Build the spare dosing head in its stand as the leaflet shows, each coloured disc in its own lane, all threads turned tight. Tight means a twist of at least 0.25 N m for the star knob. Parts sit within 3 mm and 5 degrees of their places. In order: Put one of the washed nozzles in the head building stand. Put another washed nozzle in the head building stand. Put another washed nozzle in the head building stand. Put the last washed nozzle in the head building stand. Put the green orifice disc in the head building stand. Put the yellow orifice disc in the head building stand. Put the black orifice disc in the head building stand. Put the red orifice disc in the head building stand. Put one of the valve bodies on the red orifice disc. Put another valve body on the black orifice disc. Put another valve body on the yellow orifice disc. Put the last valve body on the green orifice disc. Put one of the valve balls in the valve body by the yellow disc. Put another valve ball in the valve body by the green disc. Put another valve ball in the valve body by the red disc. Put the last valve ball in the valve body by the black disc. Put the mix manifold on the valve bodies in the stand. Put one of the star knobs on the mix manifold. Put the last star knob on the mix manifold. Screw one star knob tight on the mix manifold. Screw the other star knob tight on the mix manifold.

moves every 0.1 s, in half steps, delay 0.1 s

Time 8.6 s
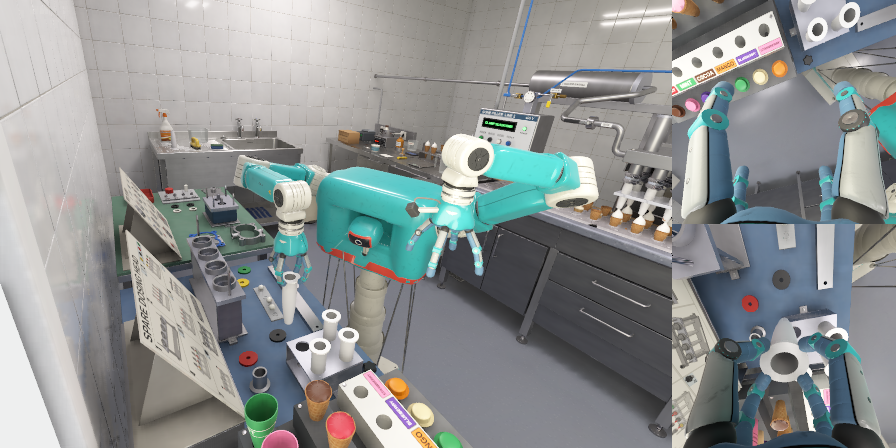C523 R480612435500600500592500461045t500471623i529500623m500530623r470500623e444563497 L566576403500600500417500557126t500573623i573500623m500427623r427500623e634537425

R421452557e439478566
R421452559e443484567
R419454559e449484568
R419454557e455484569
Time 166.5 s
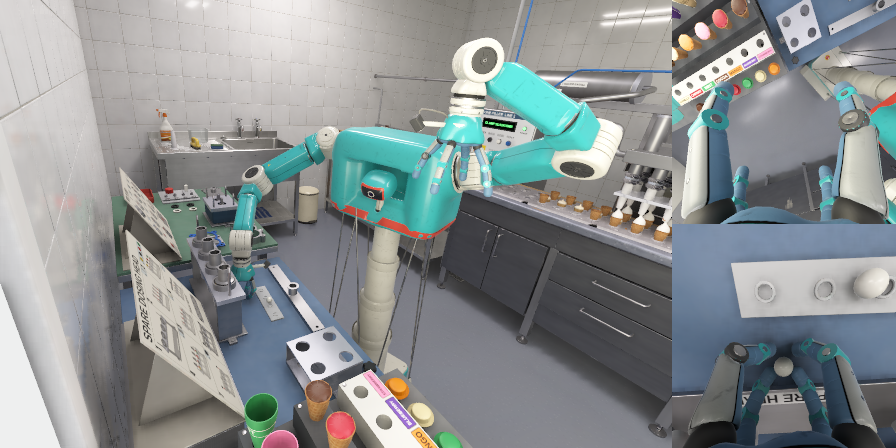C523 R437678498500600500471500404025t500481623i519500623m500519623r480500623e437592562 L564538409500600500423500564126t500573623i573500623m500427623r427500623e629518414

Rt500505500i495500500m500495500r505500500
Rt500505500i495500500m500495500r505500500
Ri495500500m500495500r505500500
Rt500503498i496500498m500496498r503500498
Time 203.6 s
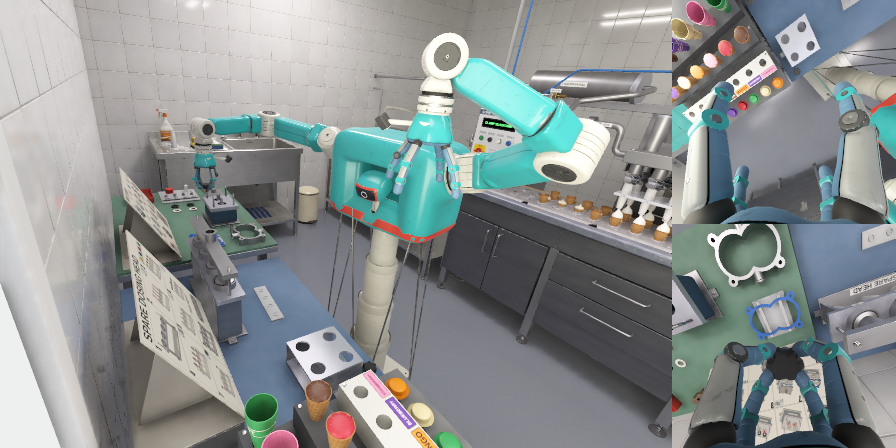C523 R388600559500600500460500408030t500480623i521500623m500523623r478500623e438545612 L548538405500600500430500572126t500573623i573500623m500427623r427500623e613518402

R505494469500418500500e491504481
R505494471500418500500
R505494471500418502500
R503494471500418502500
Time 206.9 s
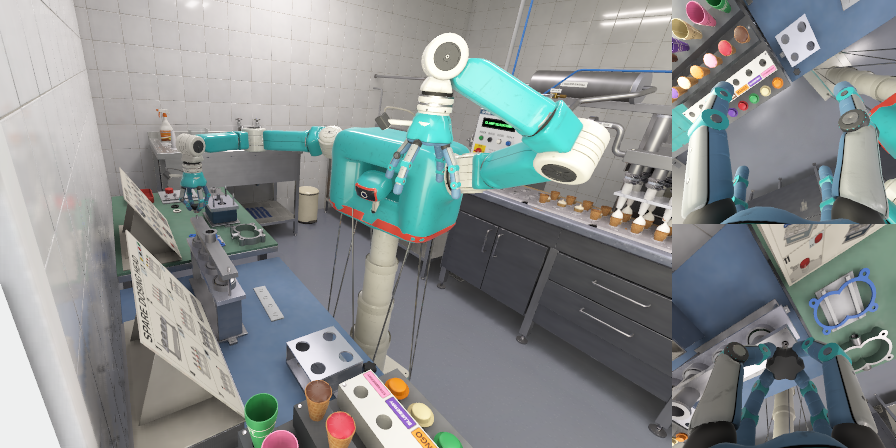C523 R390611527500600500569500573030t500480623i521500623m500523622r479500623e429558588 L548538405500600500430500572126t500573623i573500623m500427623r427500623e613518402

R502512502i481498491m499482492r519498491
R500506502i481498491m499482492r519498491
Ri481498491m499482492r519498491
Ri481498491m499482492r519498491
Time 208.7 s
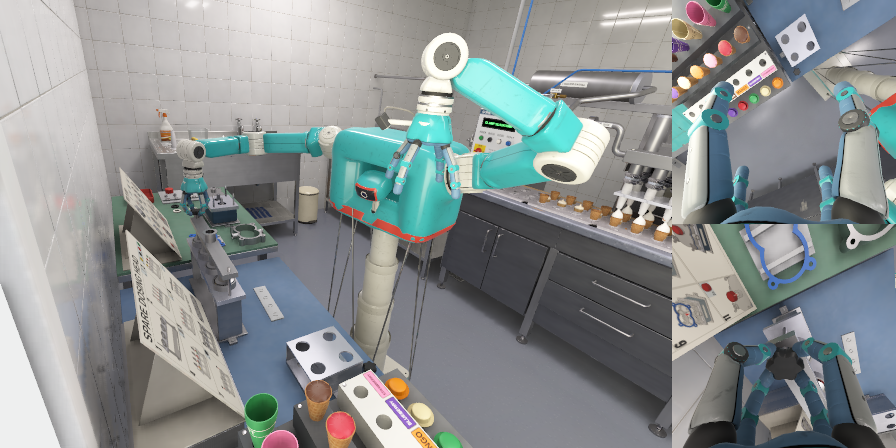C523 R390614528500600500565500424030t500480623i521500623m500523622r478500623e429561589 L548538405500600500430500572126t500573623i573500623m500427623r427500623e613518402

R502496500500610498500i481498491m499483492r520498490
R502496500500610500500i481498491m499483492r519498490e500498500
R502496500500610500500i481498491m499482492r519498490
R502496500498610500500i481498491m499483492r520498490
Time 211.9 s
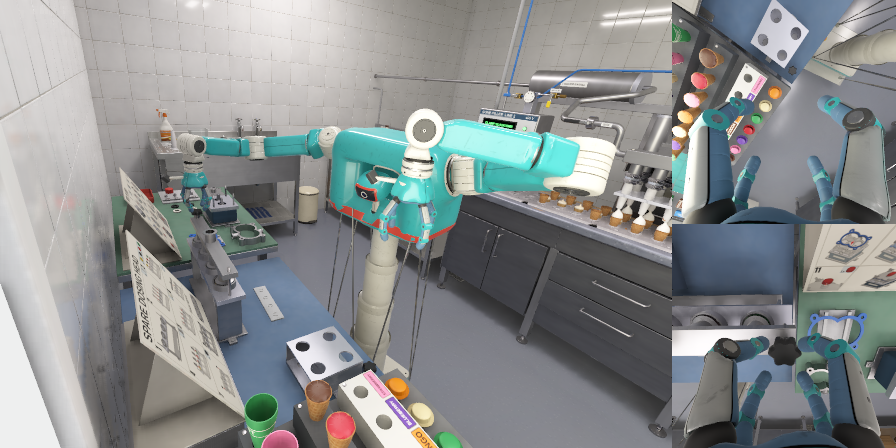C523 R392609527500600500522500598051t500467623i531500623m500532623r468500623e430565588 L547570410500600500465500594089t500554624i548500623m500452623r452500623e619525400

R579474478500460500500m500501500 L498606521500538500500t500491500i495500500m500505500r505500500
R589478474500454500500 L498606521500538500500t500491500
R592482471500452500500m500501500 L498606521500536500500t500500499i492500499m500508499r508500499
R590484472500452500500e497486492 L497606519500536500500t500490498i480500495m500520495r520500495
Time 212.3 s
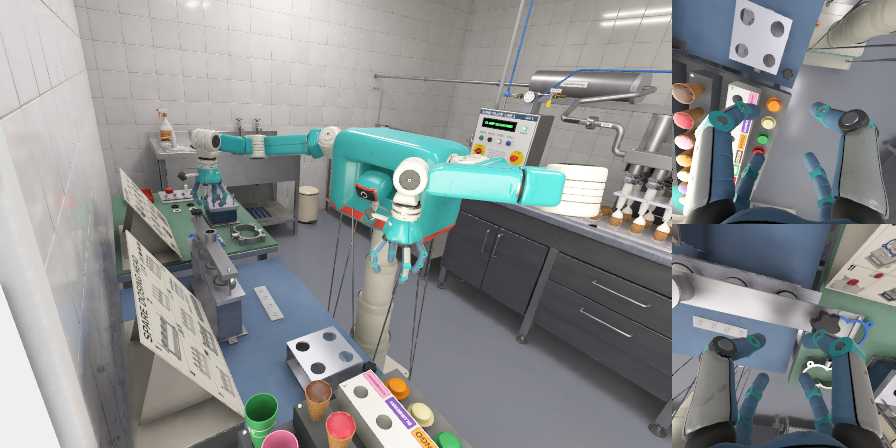C523 R410603521500600500489500599055t500465623i535500623m500534623r466500623e430565589 L546597415500600500497500600070t500543624i541500624m500459624r459500624e616538397

R585488475500456500500e495476493 L499606516500534500500t500498500i501500500m500499500r499500500
R571496479500464500500 L499608516500532502500i505500501m500495501r495500501
R552502485500474498500 L499608516500528502500
R529492491500486498500 L499606514500524500500
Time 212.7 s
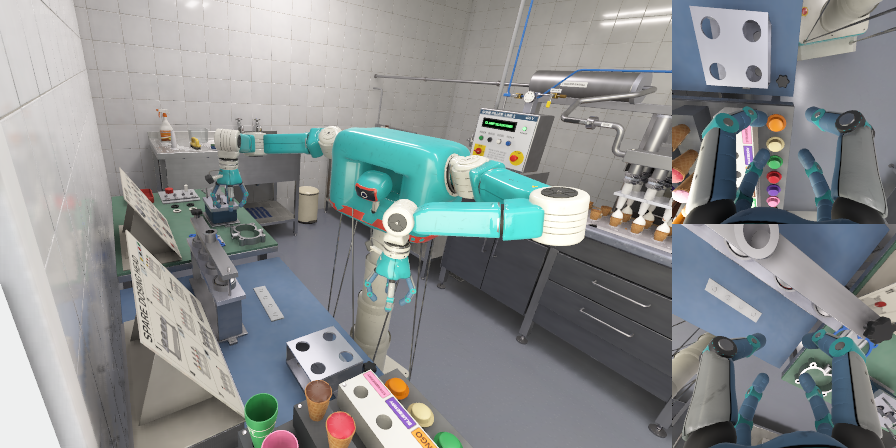C523 R426602516499600500460500592056t500465623i535500623m500534623r466500623e429563586 L545621419500600500522500598064t500540623i537500623m500463623r463500623e611551396

R510482498e497482496 L498608513500522500500i502500500m500498500r498500500
R502484500 L500606510500518500500
R500492502500500500500 L501606508498514500500
L501606506498508502500
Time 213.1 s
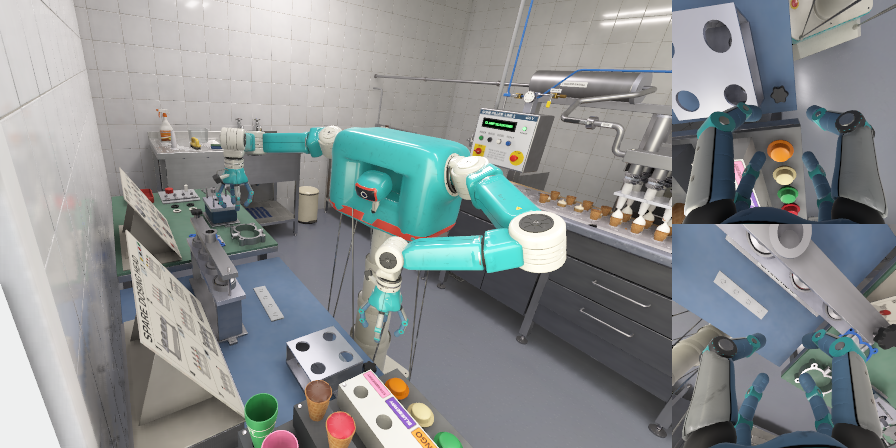C523 R429599515500600500456500590056t500465623i535500623m500534623r466500623e429560586 L545645421501600500537499593067t500541623i540500623m500460623r460500623e607566397

L501598504500504502500
L502576502500502500500
L502554500
L500528500
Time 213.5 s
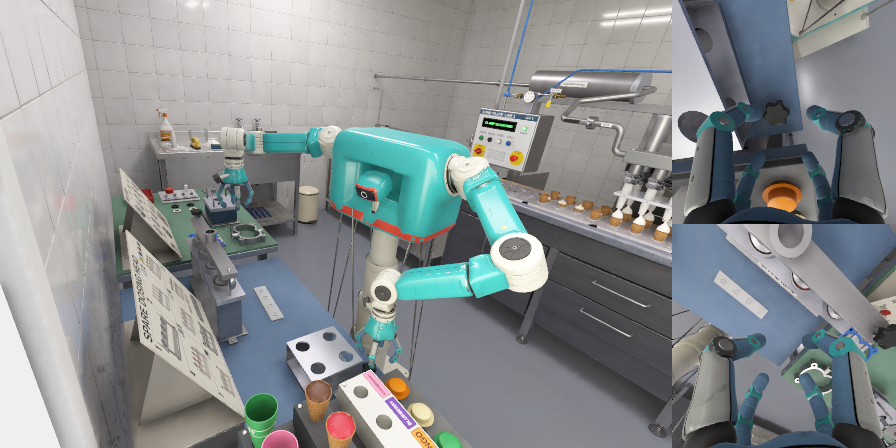C523 R429599515500600500456500590056t500465623i535500623m500534623r466500623e429560586 L545665422500600500540500592067t500541623i540500623m500460623r460500623e604576400

L500512502
hold
L502500500
hold
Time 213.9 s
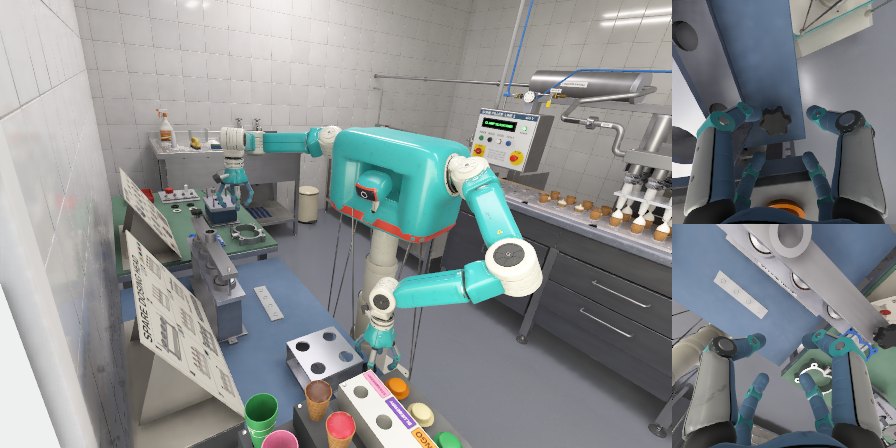C523 R429599515500600500456500590056t500465623i535500623m500534623r466500623e429560586 L545668422500600500540500592067t500541623i540500623m500460623r460500623e604578400

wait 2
L500496502
hold
L500494502
hold
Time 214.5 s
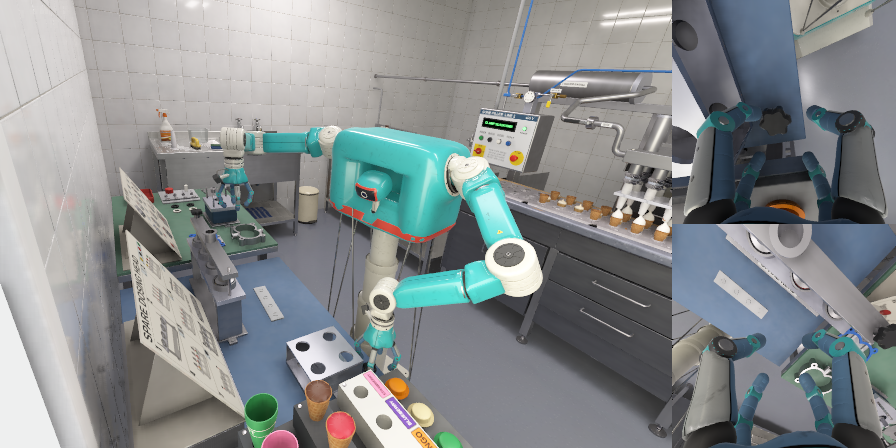C523 R429600515500600500456500590056t500465623i535500623m500534623r466500623e429560586 L545668422500600500540500592067t500541623i540500623m500460623r460500623e604578400

L502496502
L502496502
hold
L500500502
L500512502
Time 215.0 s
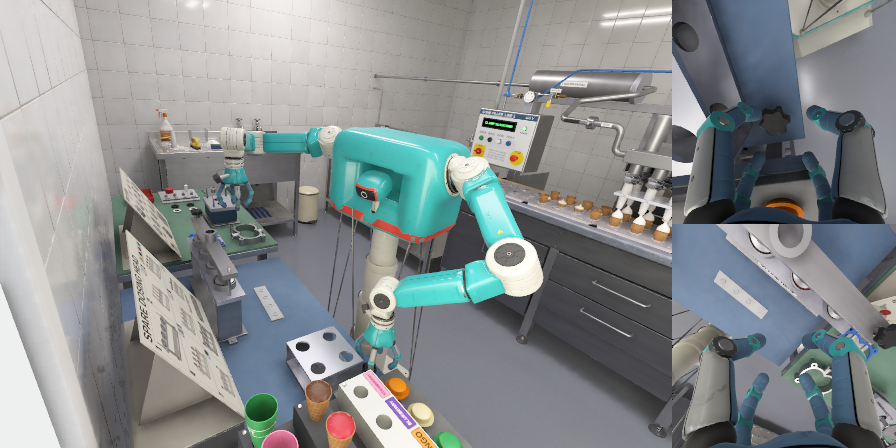C523 R429599515500600500456500590056t500465623i535500623m500534623r466500623e429560586 L545668422500600500540500592067t500541623i540500623m500460623r460500623e604578400

L503524504
L503528504
L500526502
L500514502
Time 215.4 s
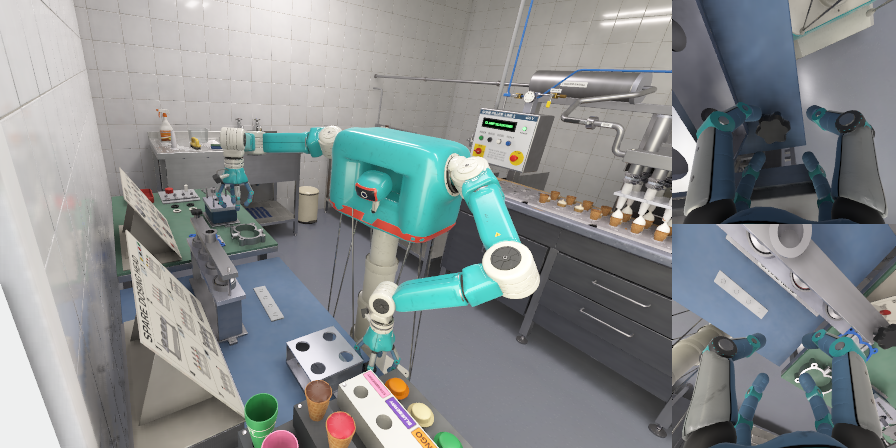C523 R429599515500600500456500590056t500465623i535500623m500534623r466500623e429560586 L545673422500600500539500592067t500541623i540500623m500460623r460500623e603581401

hold
hold
Lt500496500i496500500m500504500r504500500
Lt500495500i495500500m500505500r505500500
Lt500495500i495500500m500505500r505500500
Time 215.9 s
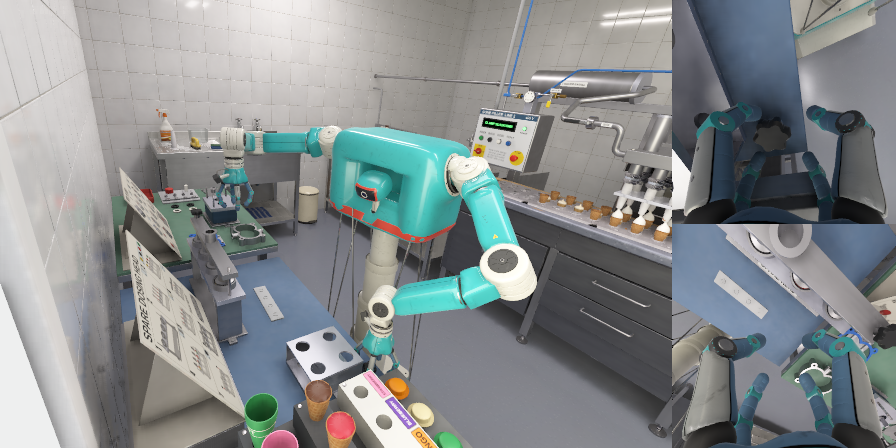C523 R429599515500600500456500590056t500465623i535500623m500534623r466500623e429560586 L545674422500600500540500592067t500540623i540500623m500460623r460500623e603582402

Lt500494500i495500500m500505500r505500500
Lt500494500i494500500m500506500r506500500
Lt500494500m500506500r506500500
Lt500494500i494500500m500506500r506500500
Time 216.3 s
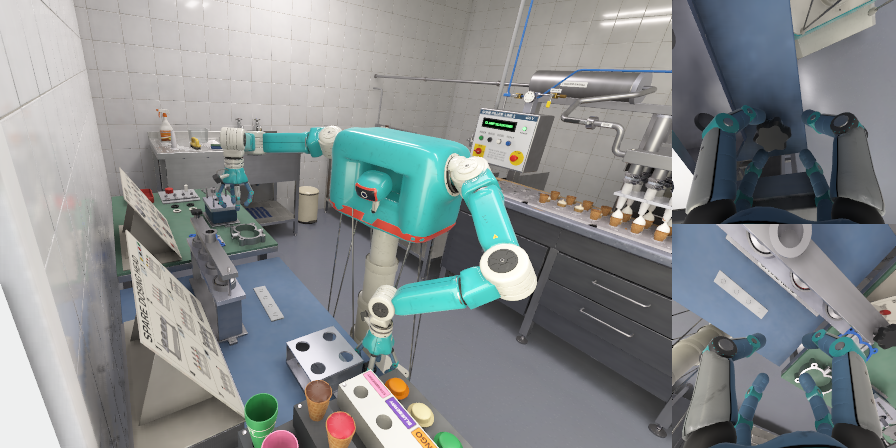C523 R429599515500600500456500590056t500465623i535500623m500534623r466500623e429560586 L545674422500600500540500592053t500533623i534500623m500466623r466500623e603582402

L502498500t500494500i494500500m500506500r506500500
Lt500494500i494500500m500506500r506500500
Lt500494500i494500500m500506500r506500500
Lt500494500i499500500m500501500r506500500
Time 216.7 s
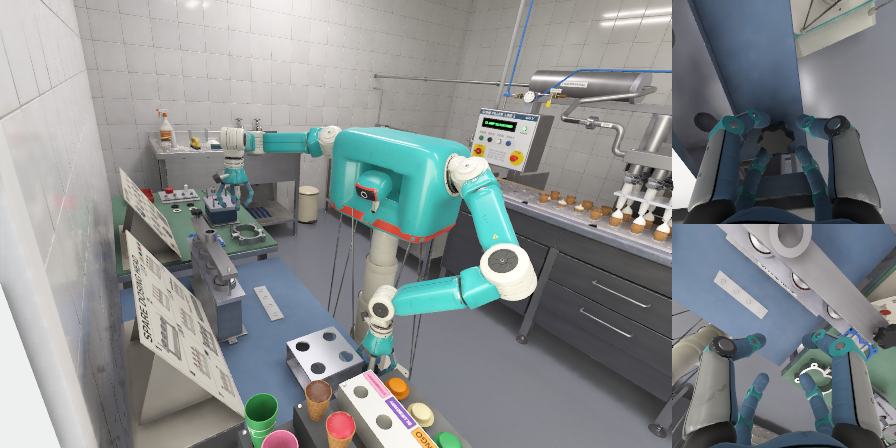C523 R429599515500600500456500590056t500465623i535500623m500534623r466500623e429560586 L545674422500600500540500592038t500525623i528500624m500473624r474500623e603582402

Lt500494500r506500500
Lt500494499r506500499
Lt500499499r506500499
Lr506500499
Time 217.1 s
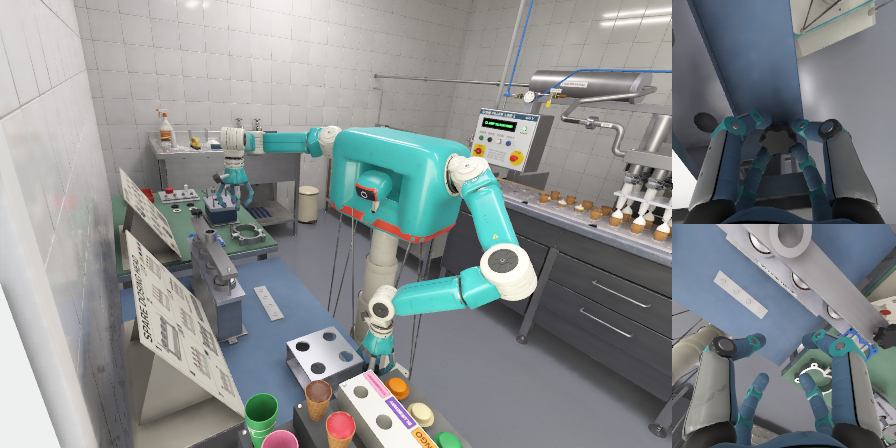C523 R429599515500600500456500590056t500465623i535500623m500534623r466500623e429560586 L545674422500600500540500592033t500520624i527500624m500473624r479500623e603582402

Lt500497499i495500498m500505498r503500499
Lt500491497i487500496m500513496r509500496
Lt500487494i480500492m500520492r516500491
Lt500490496i484500494m500516494r513500493
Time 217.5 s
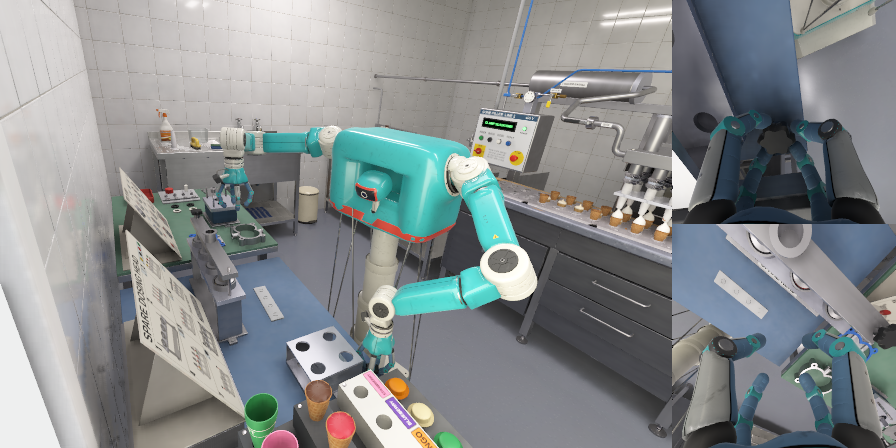C523 R429599515500600500456500590056t500465623i535500623m500534623r466500623e429560586 L545674422500600500539500592030t500518623i527500623m500474623r482500623e603582402

Lr512500494
Li484500494r511500495
hold
hold
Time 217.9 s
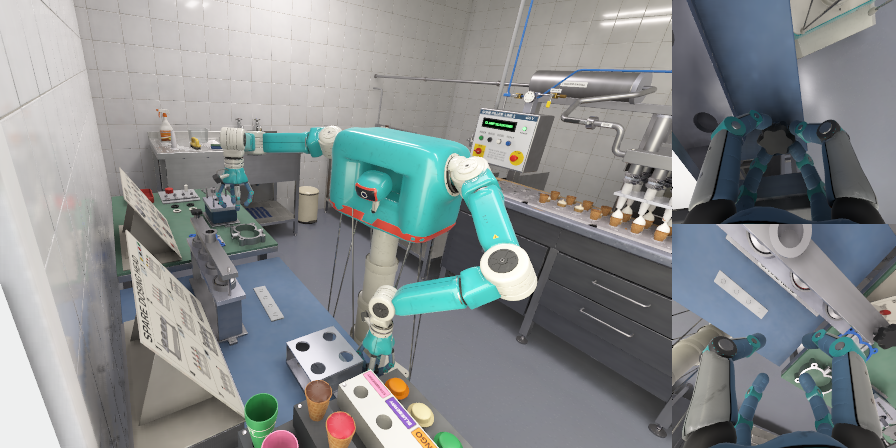C523 R429599515500600500456500590056t500465623i535500623m500534623r466500623e429560586 L545674422500600500539500592029t500517623i527500623m500475623r484500622e603582402

L500494502
L500490502
L504490501
L508494501
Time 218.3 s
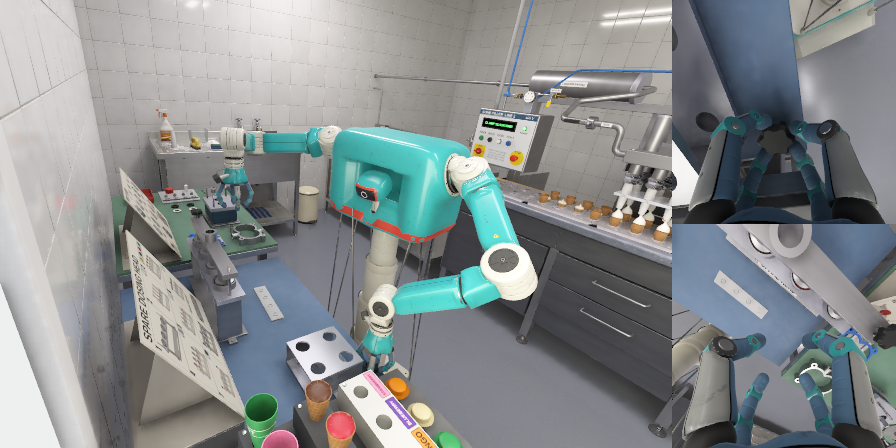C523 R429600515500600500456500590056t500465623i535500623m500534623r466500623e429560586 L545673422500600500540500592029t500517623i527500623m500475623r483500622e603581401

L511498502
L509498503
L505502503
L502504502
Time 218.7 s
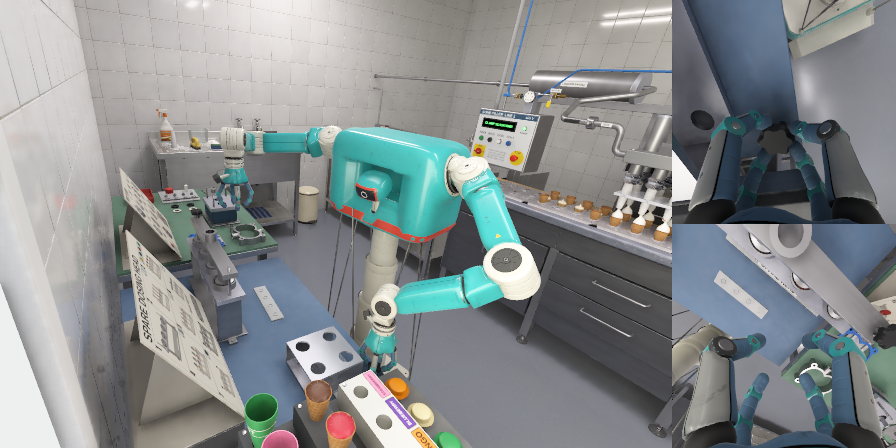C523 R429599515500600500456500590056t500465623i535500623m500534623r466500623e429560586 L547674423500600500539500592029t500517623i527500623m500475623r483500622e604581401

hold
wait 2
Lr510500496
hold
L502500500
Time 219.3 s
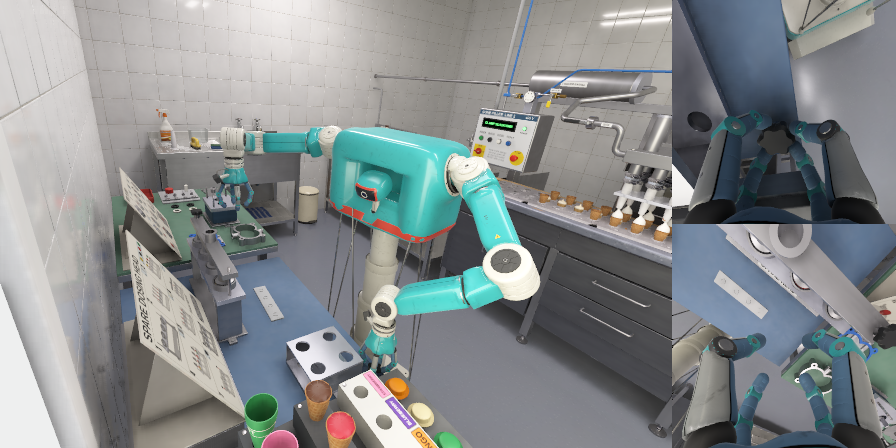C523 R429599515500600500456500590056t500465623i535500623m500534623r466500623e429560586 L547674423500600500540500592029t500517623i526500623m500475623r483500622e604581401

hold
hold
hold
L500496500t500495498i492500498m500508498r505500498
Lt500499500i499500500m500501500r501500500
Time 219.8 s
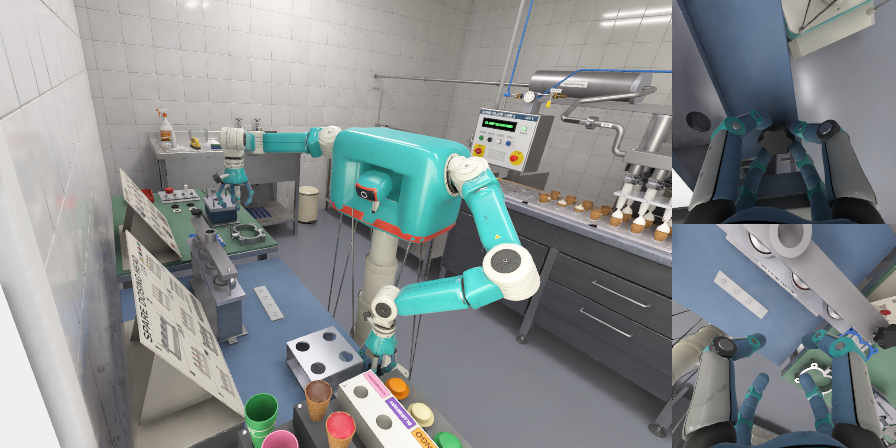C523 R429599515500600500456500590056t500465623i535500623m500534623r466500623e429560586 L547675423500600500540500592029t500517623i526500623m500475623r483500622e604581401

Lt500502500i501500500m500499500r498500500
Lt500503500i503500500m500497500r497500500
Lt500504499i503500499m500496499r496500499
L498496500t500510500i508500500m500492500r490500500
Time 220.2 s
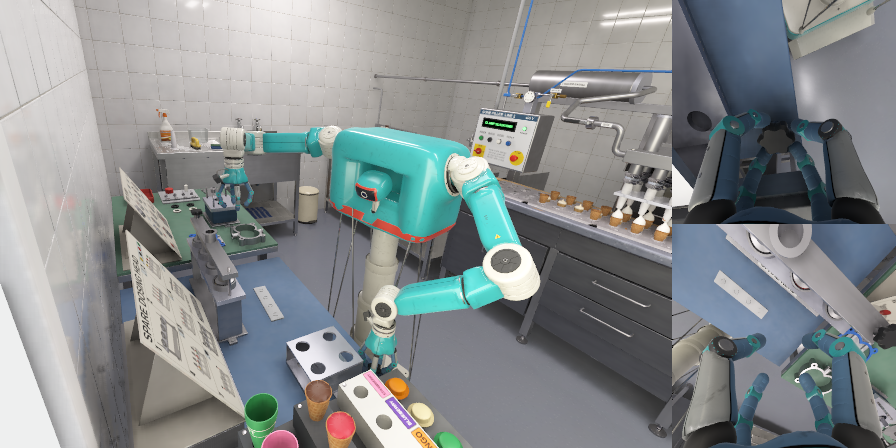C523 R429599515500600500456500590056t500465623i535500623m500534623r466500623e429560586 L547674422500600500540500592036t500521623i529500624m500472623r481500623e604581401

L496496501t500518500i515500500m500485500r481500501
L496498501t500517500i513500500r481500501
L496498499t500512500i507500500m500493500
Li501500500
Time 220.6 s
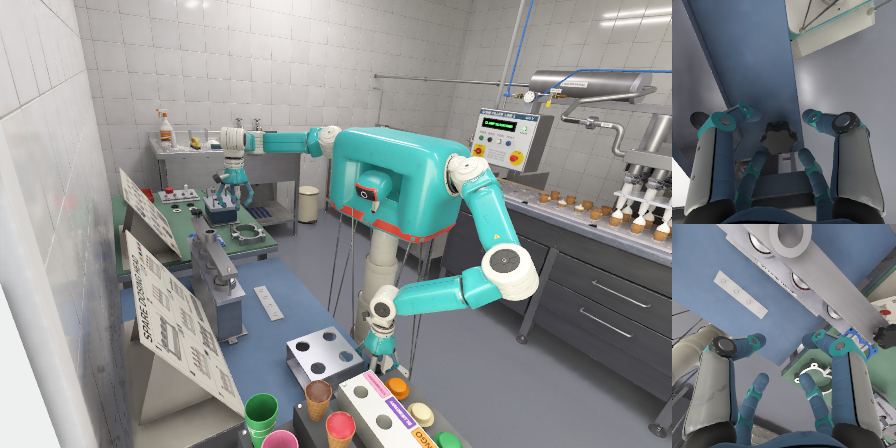C523 R429599515500600500456500590056t500465623i535500623m500534623r466500623e429560586 L546674422500600500539500592066t500538623i542500624m500459623r463500623e603581401

L496498501i498500500
L496498501
hold
hold
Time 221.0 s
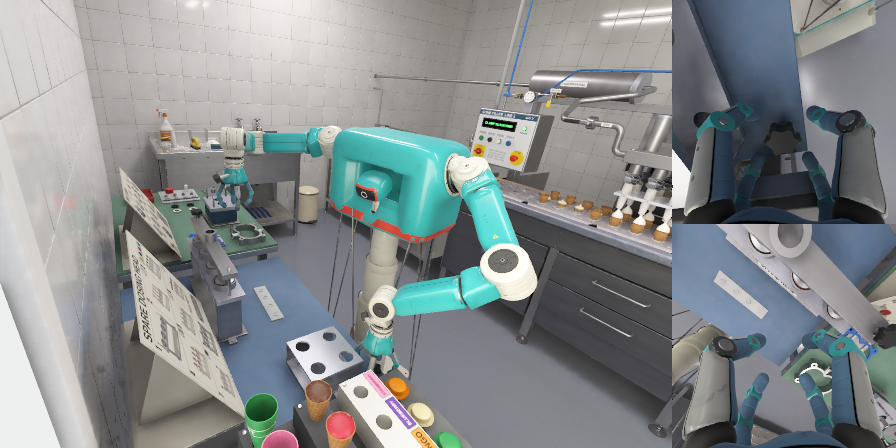C523 R429600515500600500456500590056t500465623i535500623m500534623r466500623e429560586 L545674422500600500539500592068t500540623i541500624m500459623r460500623e603582402

hold
L500496502500494500500t500495500i494500500m500505500r505500500
L498496500500486500500
L498498500500480500500t500495500m500505500r505500500
L498500500500482500500t500495500i494500500m500506500r505500500
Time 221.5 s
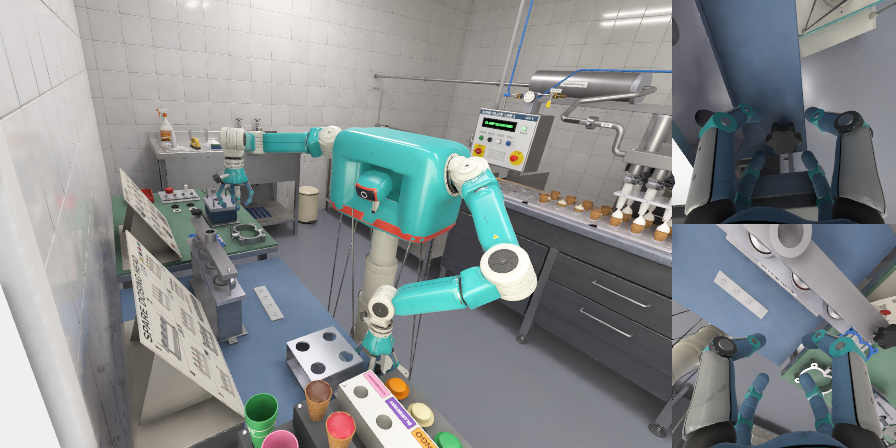C523 R429599515500600500456500590056t500465623i535500623m500534623r466500623e429560586 L545674422500600500535500594062t500537623i537500624m500462624r463500623e603582402

L500500502500490500500t500495500i494500500m500506500r505500500
Lt500495500i494500500m500506500r505500500
Lt500495500i494500500m500506500r505500500
L502498500t500495500i494500500m500506500r505500500
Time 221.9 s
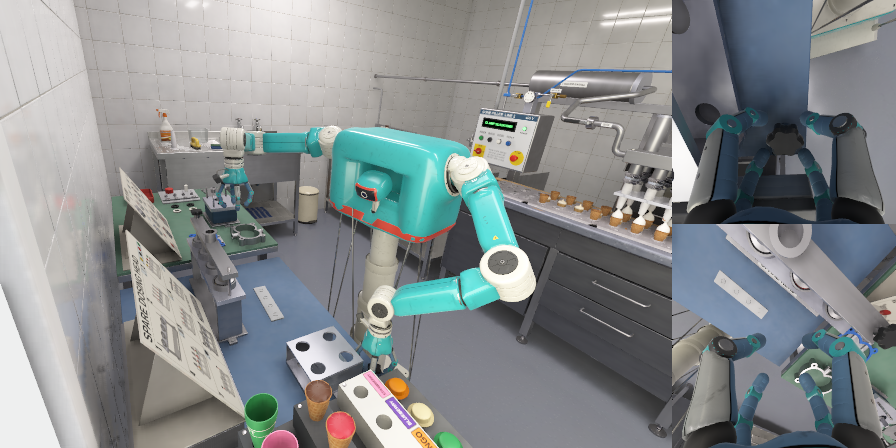C523 R429599515500600500456500590056t500465623i535500623m500534623r466500623e429560586 L544674422500600500527500596049t500531623i530500624m500468624r469500623e603583402

Lt500495500i494500500m500506500r505500500
Lt500495500i493500500m500506500r505500500
Lt500495500i493500500m500506500r505500500
Lt500495500i493500500m500506500r505500500
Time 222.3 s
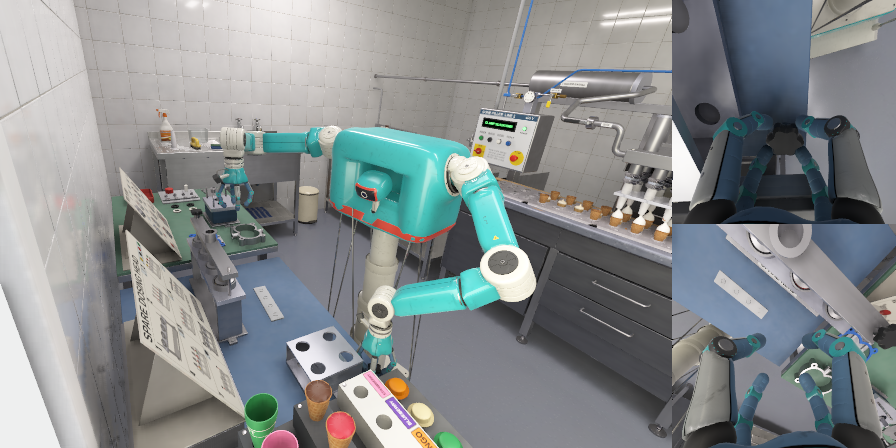C523 R429599515500600500456500590056t500465623i535500623m500534623r466500623e429560586 L544675422500600500527500596038t500526623i524500624m500474624r473500623e603583402

Lt500495500i498500499m500506500r503500500
Lt500498499i494500497m500505498r504500498
Lt500493497i487500494m500512495r512500495
Lt500488494i480500490m500519490r519500491
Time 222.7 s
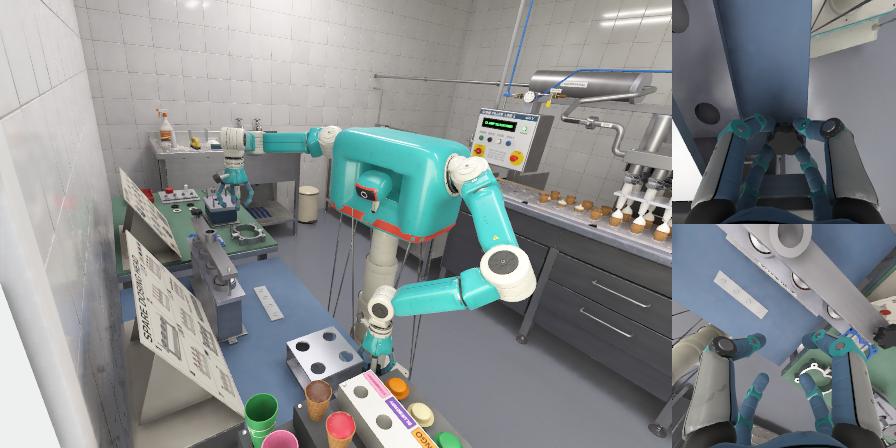C523 R429599515500600500456500590056t500465623i535500623m500534623r466500623e429560586 L544674422500600500527500596032t500522624i521500624m500477624r475500624e603583402

L500494502t500486493i478500489m500521489r521500490
L500478502m500520490
L500456500r520500491
L500434500e507458484
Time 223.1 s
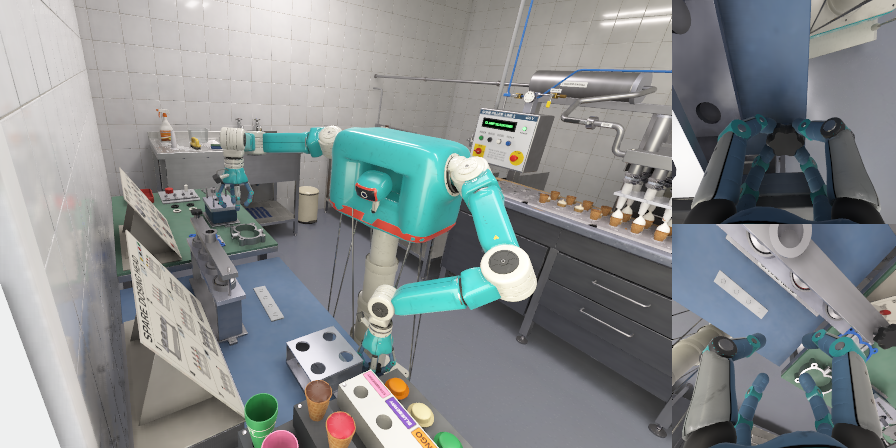C523 R429600515500600500456500590056t500465623i535500623m500534623r466500623e429560586 L544673422500600500527500596029t500521623i520500623m500479623r476500623e603582402

L500416500e509448482
L500408502500498500500e511446484
L500404502
L500402500
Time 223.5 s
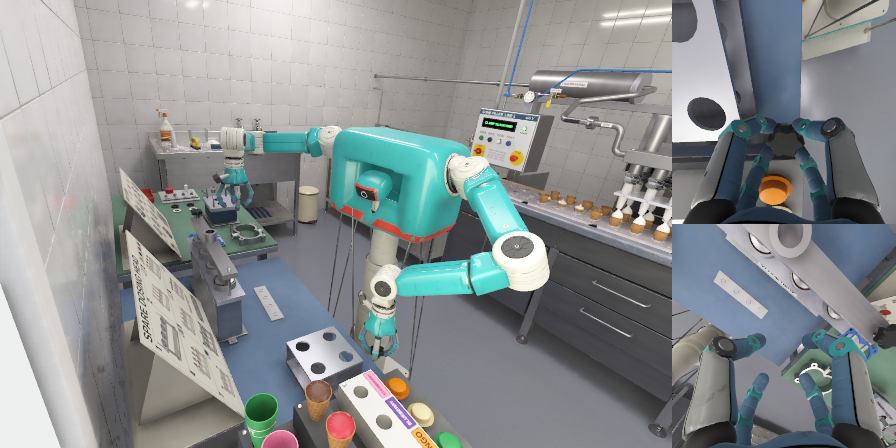C523 R429599515500600500456500590056t500465623i535500623m500534623r466500623e429560586 L544654422500600500526500596029t500521623i520500623m500479623r476500623e606568397

L500402500
L500408502
L500416502
L500434502
